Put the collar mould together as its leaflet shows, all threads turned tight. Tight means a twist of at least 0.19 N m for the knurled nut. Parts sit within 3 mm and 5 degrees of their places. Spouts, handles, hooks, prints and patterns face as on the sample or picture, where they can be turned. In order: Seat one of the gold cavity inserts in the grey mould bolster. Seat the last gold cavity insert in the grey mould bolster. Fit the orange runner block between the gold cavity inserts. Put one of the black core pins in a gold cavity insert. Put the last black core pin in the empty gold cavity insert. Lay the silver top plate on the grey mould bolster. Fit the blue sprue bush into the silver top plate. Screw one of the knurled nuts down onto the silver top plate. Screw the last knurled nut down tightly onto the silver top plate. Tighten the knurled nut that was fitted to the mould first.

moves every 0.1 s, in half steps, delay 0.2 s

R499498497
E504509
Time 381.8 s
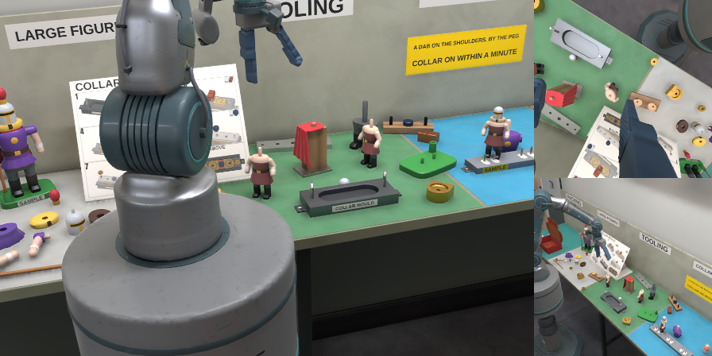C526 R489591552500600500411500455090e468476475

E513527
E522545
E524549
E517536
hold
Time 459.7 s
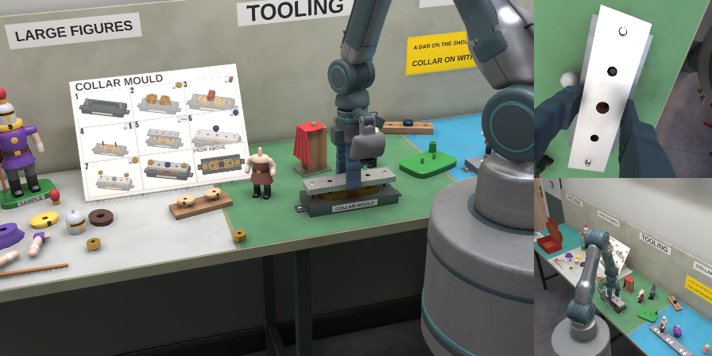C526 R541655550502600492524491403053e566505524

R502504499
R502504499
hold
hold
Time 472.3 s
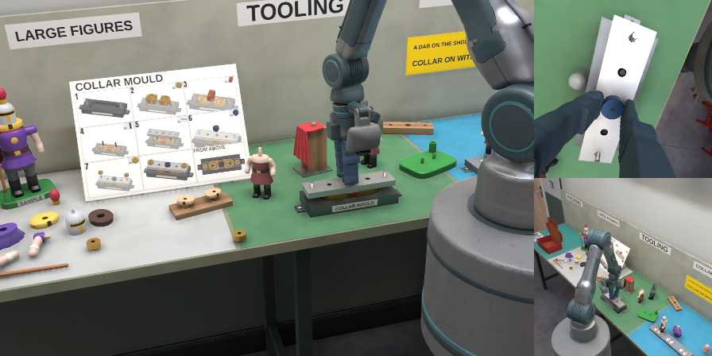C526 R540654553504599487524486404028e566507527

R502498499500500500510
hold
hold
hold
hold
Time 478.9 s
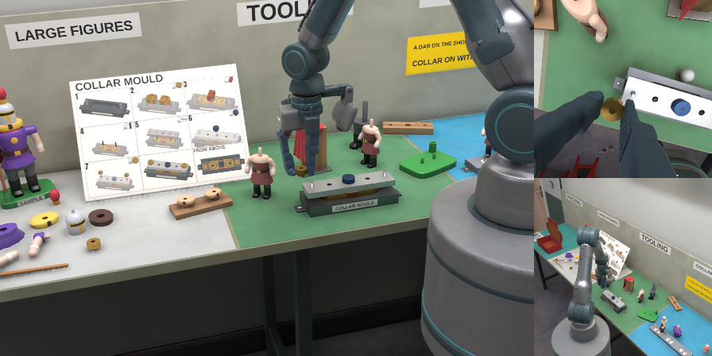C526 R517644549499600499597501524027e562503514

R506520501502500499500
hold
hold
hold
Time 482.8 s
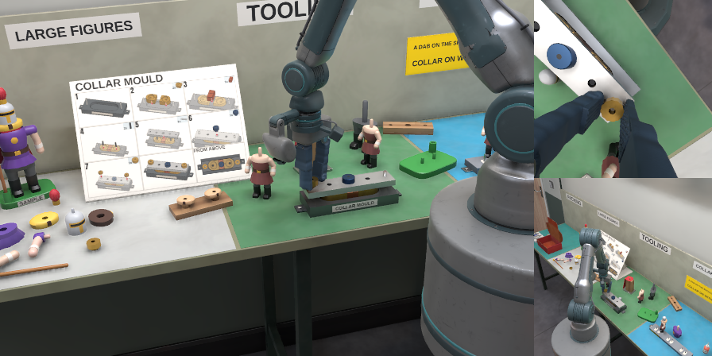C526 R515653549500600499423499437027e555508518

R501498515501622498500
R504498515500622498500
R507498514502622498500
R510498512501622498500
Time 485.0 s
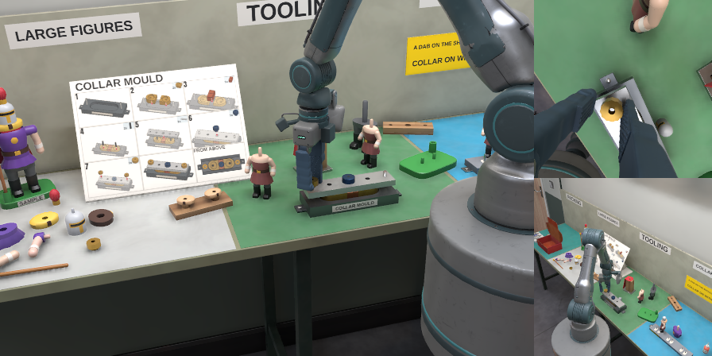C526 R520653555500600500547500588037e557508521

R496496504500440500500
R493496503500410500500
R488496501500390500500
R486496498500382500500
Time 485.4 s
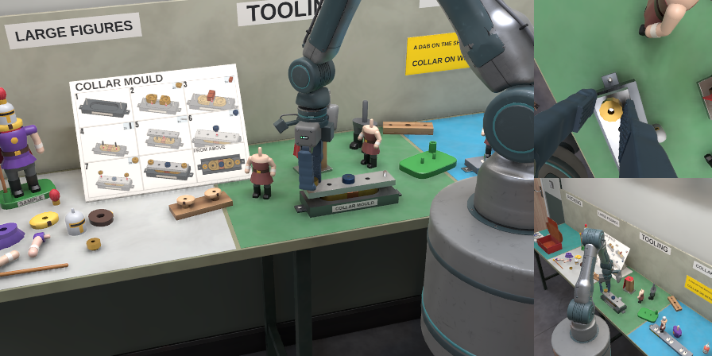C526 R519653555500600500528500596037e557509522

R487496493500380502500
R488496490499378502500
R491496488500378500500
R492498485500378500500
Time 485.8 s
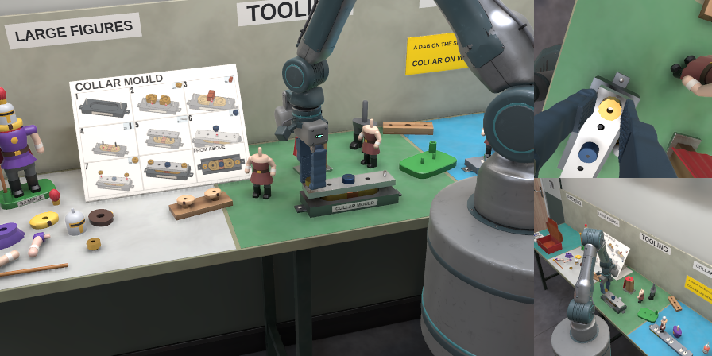C526 R516653555501600500451501587037e556509521

R495498484500378500500
R499498483498378501500
R502496483500380502500
R506498482500380502500
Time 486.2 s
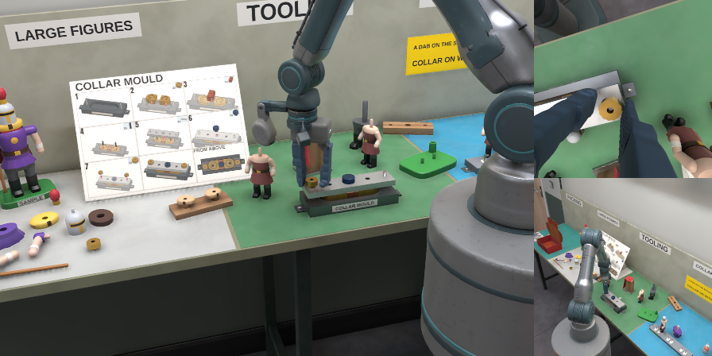C526 R514653552501600500402501521037e554509520

R512498484500378500500
R513498486498378499500
R515496489500378500500
R517496492500378500500
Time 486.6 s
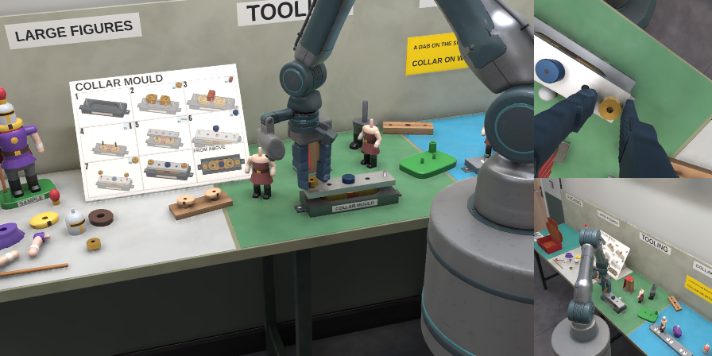C526 R515653549500600500419500441037e555508518

R520496495500378500500
R520498498500380500500
R518498500500380500500
R518498504500378500500
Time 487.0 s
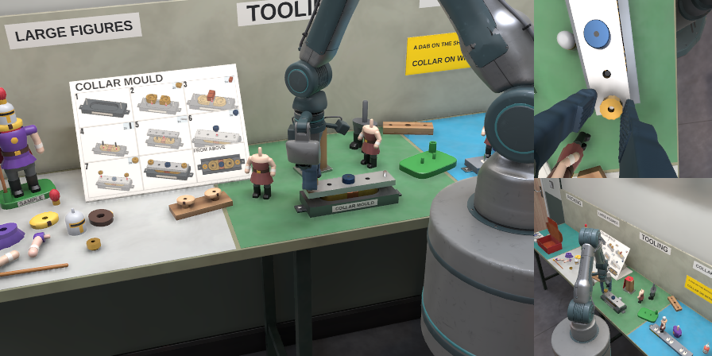C526 R518653548500600500491500400037e556507517

R516498508501378498500
R514498511500378500500
R512498514500378500500
R509498516500378500500
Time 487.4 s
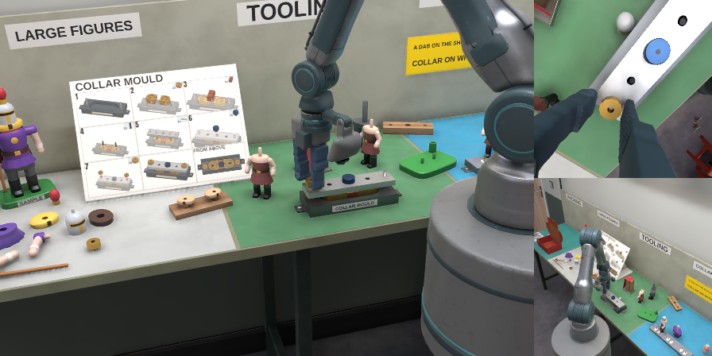C526 R521653548500600500568500427037e558506518

R504498516502380499500
R501498516502382500500
R498498514500396500500
R496496507500420500500
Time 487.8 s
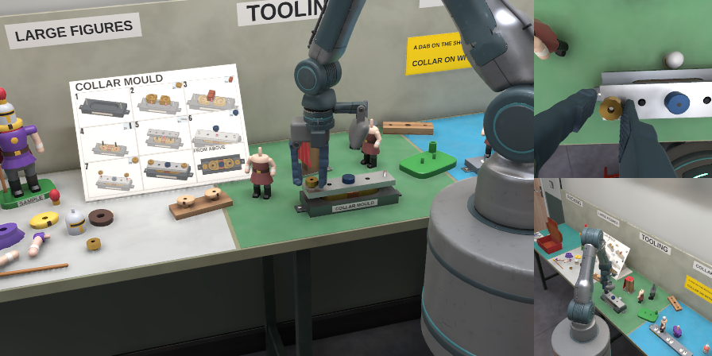C526 R522653551500600500600500502037e559507520

R495496502500450500463
R498496499502476501500
R500498500
hold
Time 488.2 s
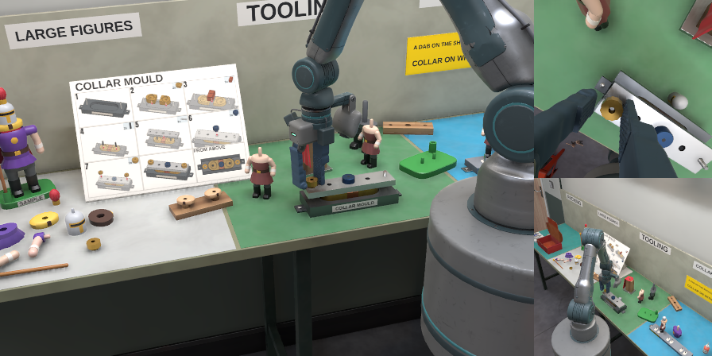C526 R521653553500600500581500558036e558508521

hold
hold
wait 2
R502498497499522502500
R504498495499546502500
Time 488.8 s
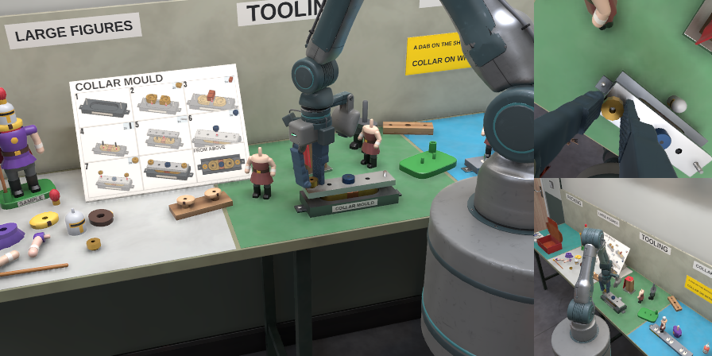C526 R521653553500600500581500559027e558508520

R504498491499578502500
R504498488499600502500
R501498485499616502500
R498498486500622502500
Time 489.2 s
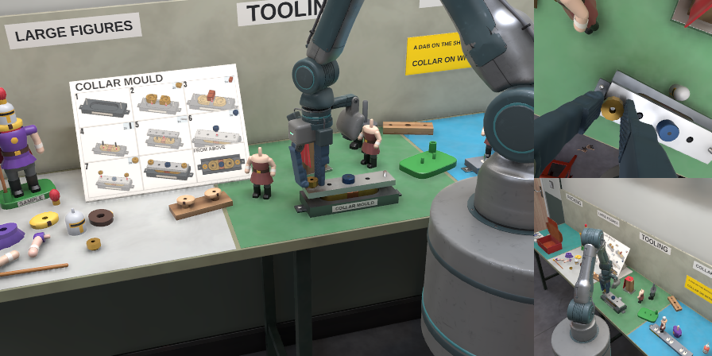C526 R522653553500600500594500534027e558507520

R495498486500624502500
R493498487501622502500
R491498491501622502500
R489498493501622502500
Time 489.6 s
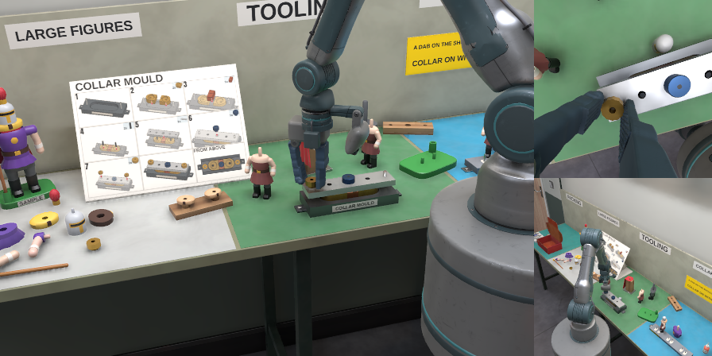C526 R521653549500600500584500446027e558507518

R488498496502624501500
R487498498502624501500
R487498501502624501500
R488498503502622500500
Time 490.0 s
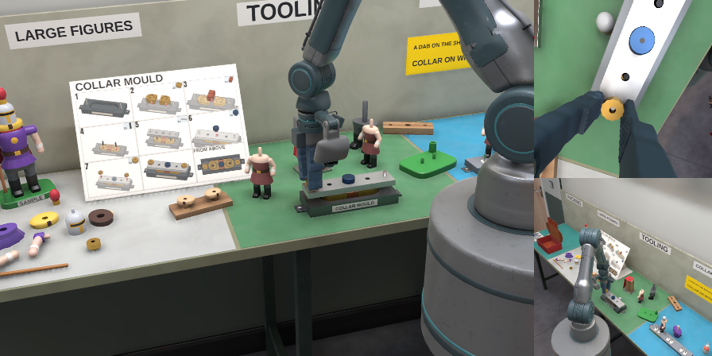C526 R519653548500600500526500403027e557507518

R489498506502622500500
R490498508502622499500
R493498512502622499500
R496498513501622499500
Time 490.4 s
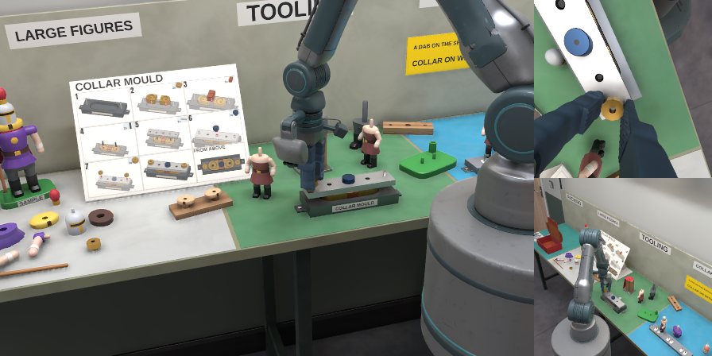C526 R516653549500600499444500417027e555508518

R499498513501620498500
R502498513501620498500
R504498513500622498500
R507498512500622498500
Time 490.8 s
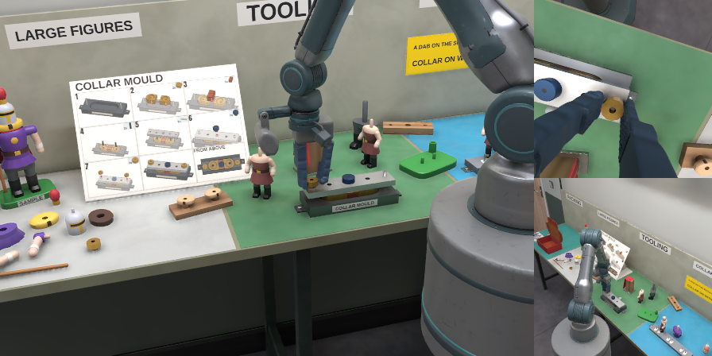C526 R515653552500600500400500497028e555509520

R509498510500622500500
R512498509500622500500
R514498507499622498500
R515498504498622499500
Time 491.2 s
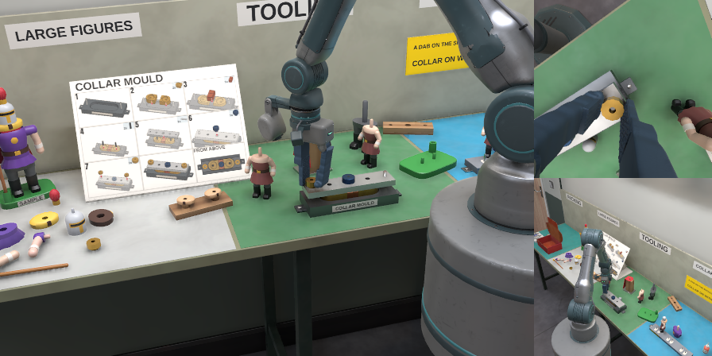C526 R516653554500600500424500565028e555509521

R515498501500620500500
R515498497498614500500
R512498496498592500500
R508498497498566500500
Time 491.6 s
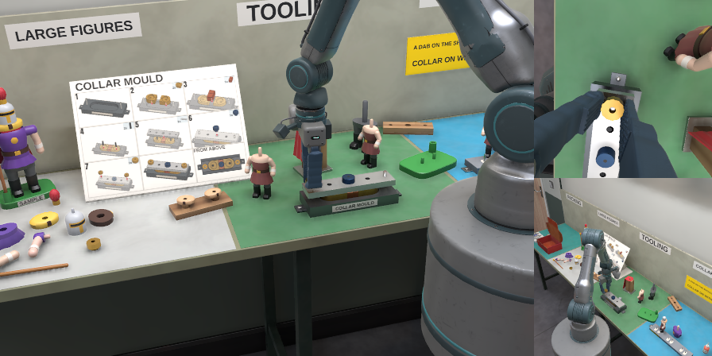C526 R518653555500600500498500600027e557509521

R506498498498536501500
R502498499
hold
hold
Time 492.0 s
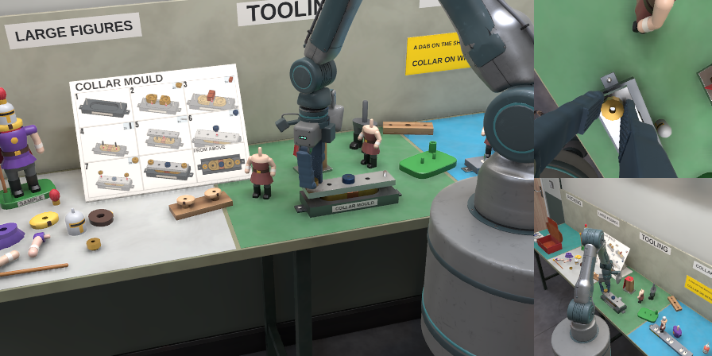C526 R520653555500600500545500589028e557508521

R502498499500500500500
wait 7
R502498499500500500510
R502498499500500500509
hold
hold
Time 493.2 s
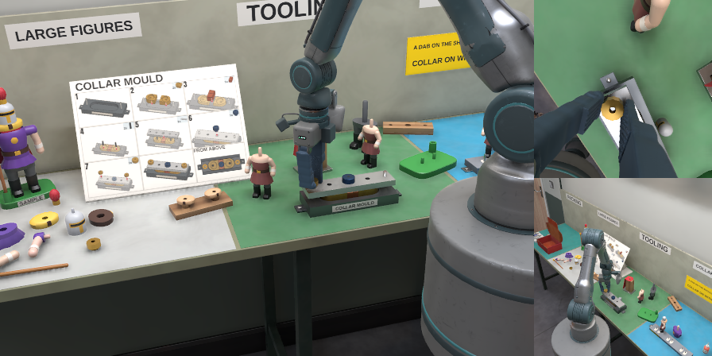C526 R520653555500600500546500589027e557508521

R502498499500496500500
R499498503498478501500
R497498506498452501500
R492498506500422500500
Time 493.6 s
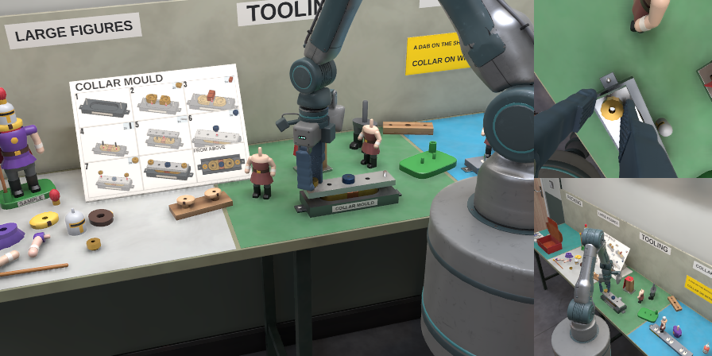C526 R520653555500600500545500589037e557508521

R490498501500398500500
R487496496500384500500
R486496494500380500500
R486496491500378500500
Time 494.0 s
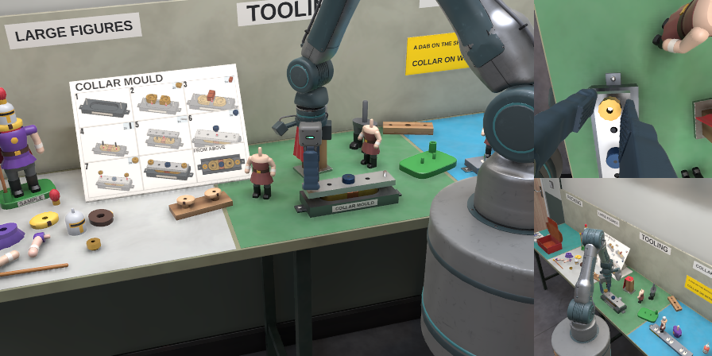C526 R518653556500600500499500600037e557509522

R488498488499378502500
R492498487499378502500
R495498486501378502500
R497496483501378502500
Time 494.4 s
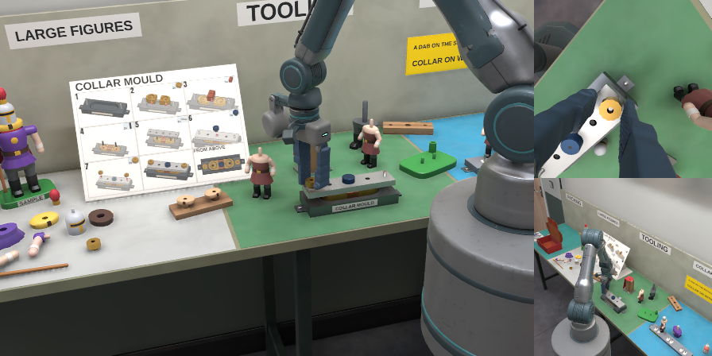C526 R515653554501600500425501566037e555510521

R500496481500380500500
R506498481500380500500
R510498483500378500500
R513498486500378500500
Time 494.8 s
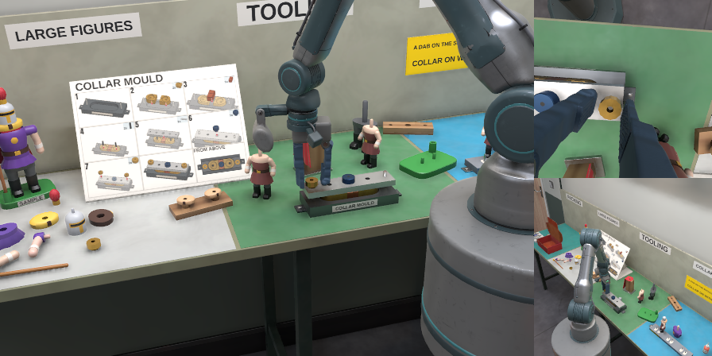C526 R514653551500600500401500488037e554509519

R514498488498378499500
R517498491499378499500
R517496493500378500500
R518496497500380500500
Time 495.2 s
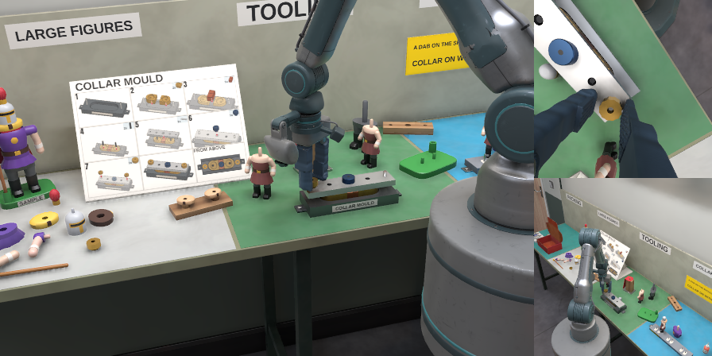C526 R516653548500600500443500418037e555508518

R520498500500380500500
R518498505500378500500
R517498508500378500500
R515498510500378500500
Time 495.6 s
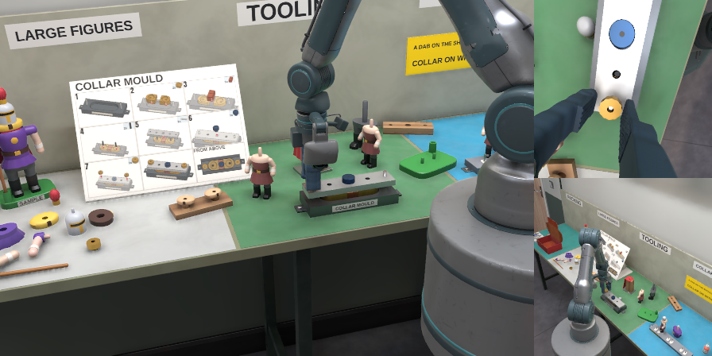C526 R520653548500600500534500406037e557507518

R513498513500378500500
R510498515500378500500
R506498515502378499500
R502498516502380499500
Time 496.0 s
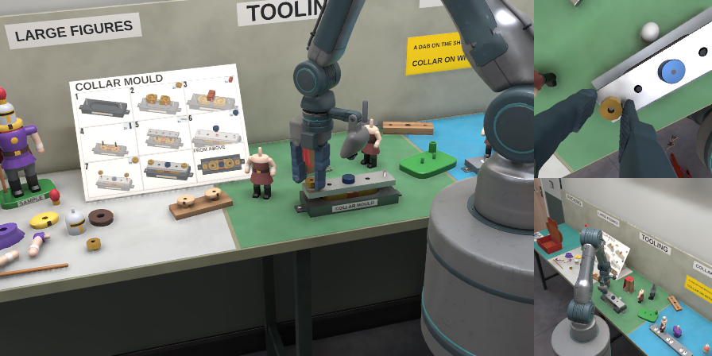C526 R522653550500600500589500453037e558507519

R499496514500388500500
R497496510500412500500
R496498505500438500463
R497498501502466501500
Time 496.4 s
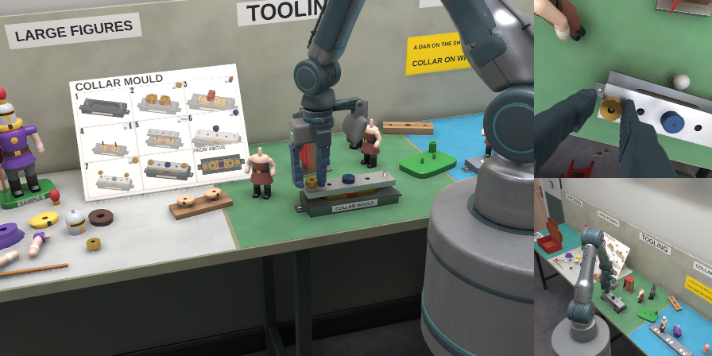C526 R522653553500600500594500533037e558507520

hold
hold
hold
hold
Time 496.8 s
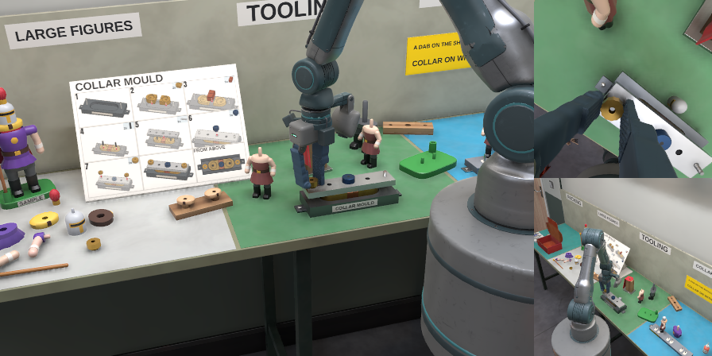C526 R521653554500600500580500559028e558508521

R502496497499522502500
R504496495499546502500
R504496491499578502500
R504496488499600502500
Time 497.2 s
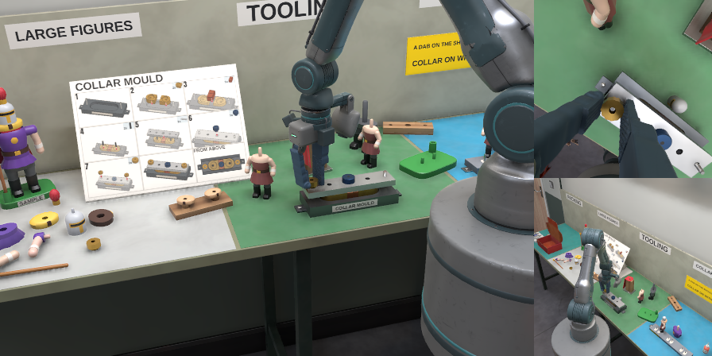C526 R521653553500600500583500556027e558508521

R501496485499616502500
R498496486500620502500
R495496486500622502500
R493498487501622502500
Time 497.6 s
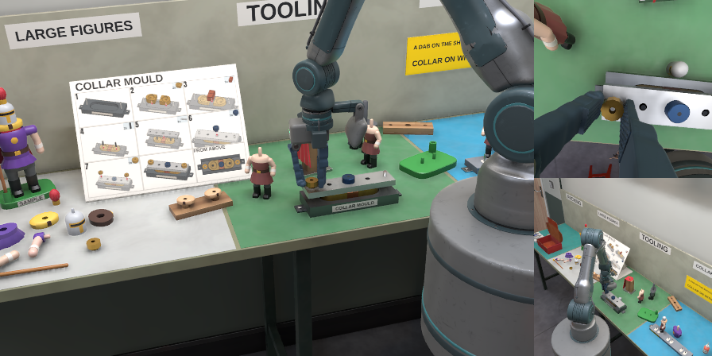C526 R522653551501600500600499495027e558507520

R490498489501622502500
R488498492501622502500
R487498494502622501500
R487498498501622503500
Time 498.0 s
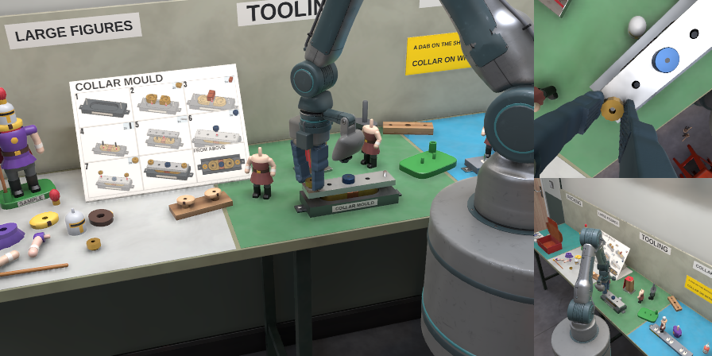C526 R520653549501600500554500416027e557507518

R487498501501622502500
R488498503502622502500
R489498506502622502500
R490498508503622501500
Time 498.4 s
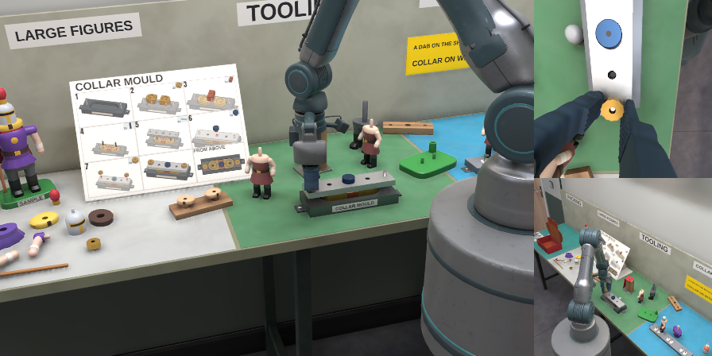C526 R518654548501600500483500401027e556508518

R493498512503622501500
R496498513503622500500
R499498513503620499500
R502498513503620499500
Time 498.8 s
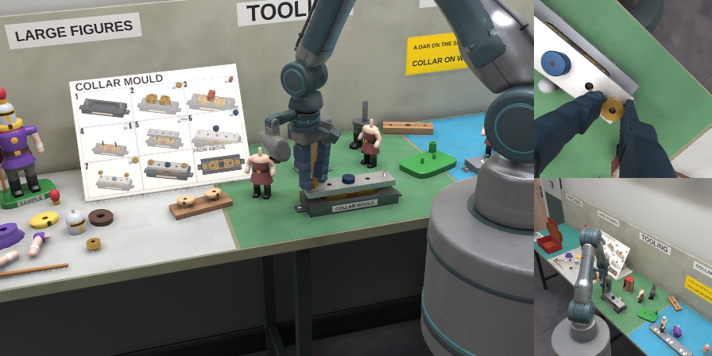C526 R515654550500600499415500447027e555509519

R504498513502622498500
R507498514502622498500
R510498512501622498500
R512498509501622497500
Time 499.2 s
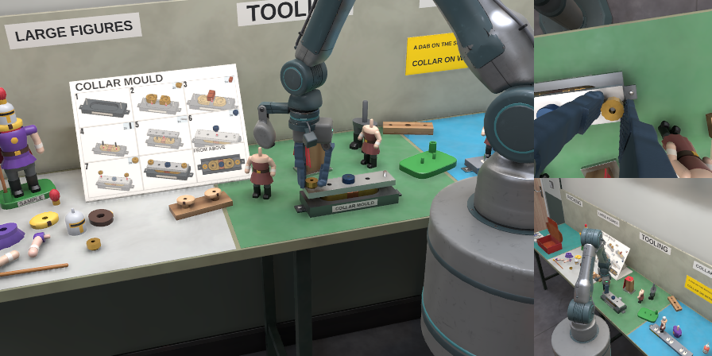C526 R515654553500600499404500528027e555509520

R514498507500622497500
R515498504500620497500
R515498500499618497500
R515498497499614498500
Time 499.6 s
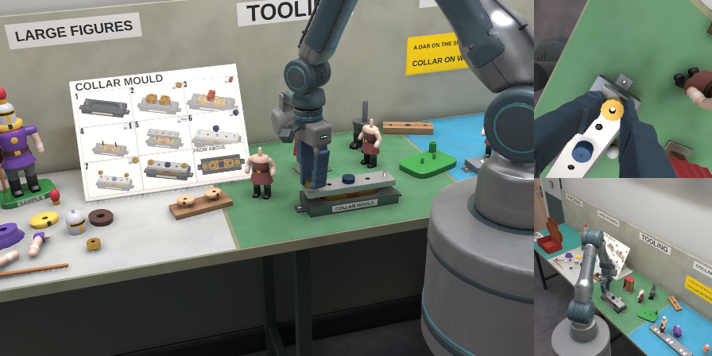C526 R517654555499600500458500591027e556509521

R512498496498594498500
R510498496498568498500
R506498498497536499500
hold
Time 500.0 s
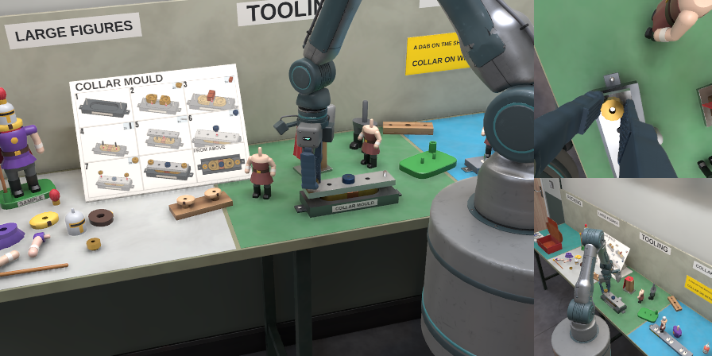C526 R519654555499600500532500595027e557509521

hold
hold
R502498499498500501510
hold
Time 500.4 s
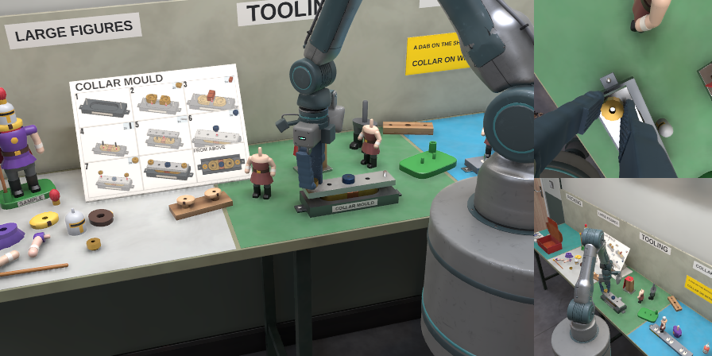C526 R520654555500600500546500589027e557508521

hold
hold
R501496497500500500500
hold
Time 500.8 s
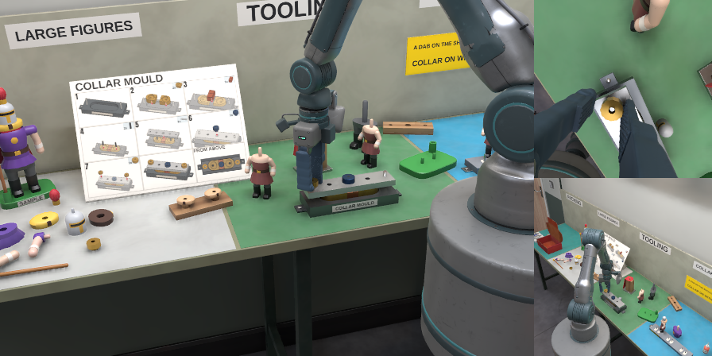C526 R520654555500600500547500588037e557508521

hold
R503484501
R501468502
R492450498500498500500
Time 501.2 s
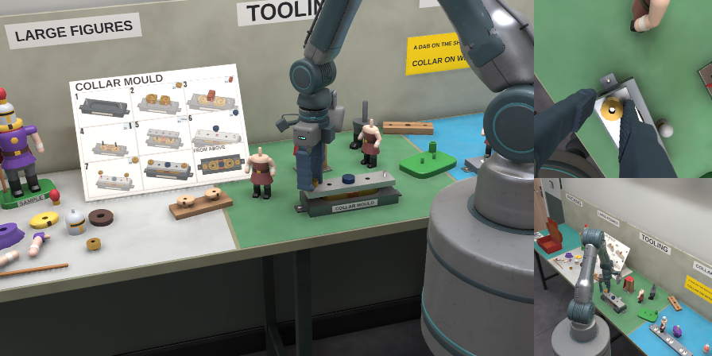C526 R520654555500600500547500588037e557508521

R479444491500494500503
R450462483500486500500
R422486475500478500500
R395512466500472500500
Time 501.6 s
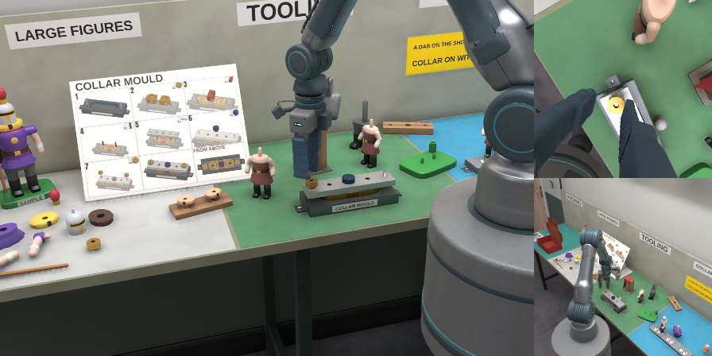C526 R517644554500600500544500590037e560505518

R381522459500468500500
R386524461500470500500
R402520465499474502500
R430514476499480502500
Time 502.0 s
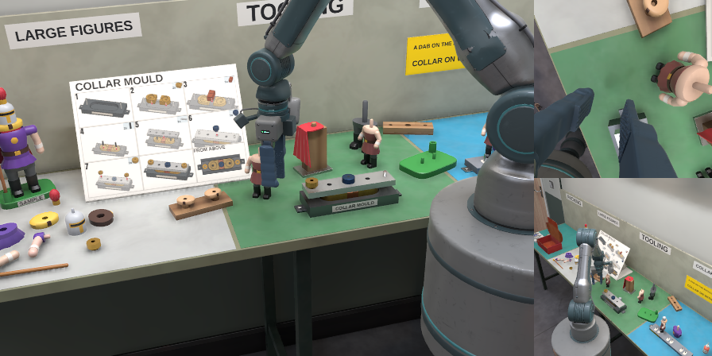C526 R495647547501600500526500597041e550510515

R456508484500488502500
R481502493500494502500
hold
hold
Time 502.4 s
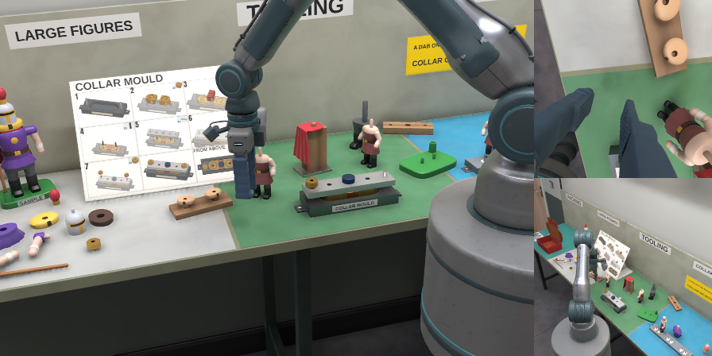C526 R482650543501600500514500599040e540517513

hold
hold
B501504500
B503514500
B506529500
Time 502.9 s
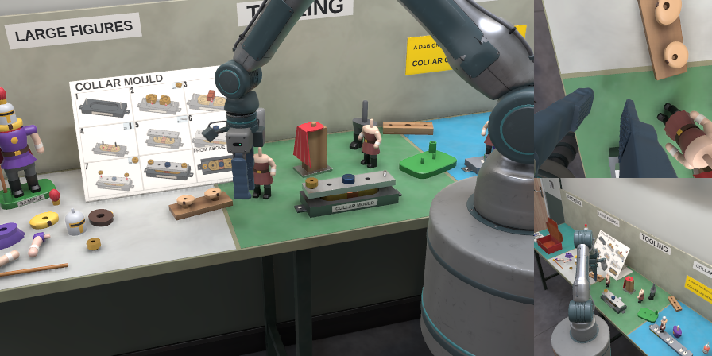C526 R482650543500600500514500599040e540517513

B510543500
B512554500
B514560500
B514562499
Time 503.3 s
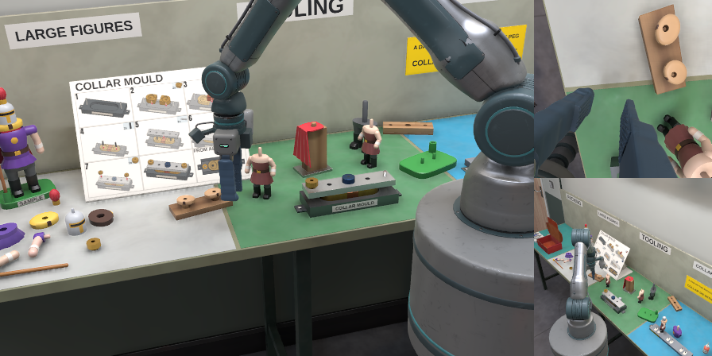C526 R472650541500600500514500599040e530517510

B513559500
B511551500
B508539500
B505524500
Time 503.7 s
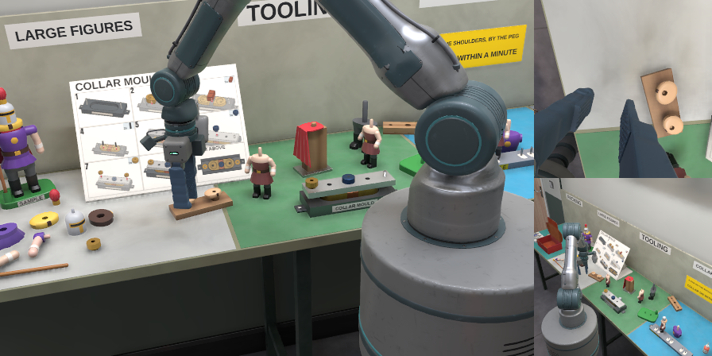C526 R448650535500600500514500599040e506517504

hold
hold
hold
hold
